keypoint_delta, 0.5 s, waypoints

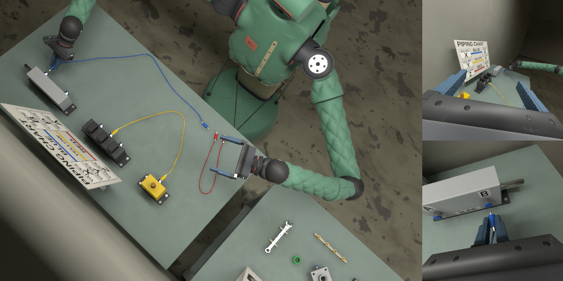R -520 1576 781, -47 73 -49, -72 0 69, 13. L 168 1254 319, -95 7 30, 31 3 95, 110. Camera 1634, 11 95 28, 99 -11 0

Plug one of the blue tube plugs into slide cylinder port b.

R500500497491500509510500491 L500500500
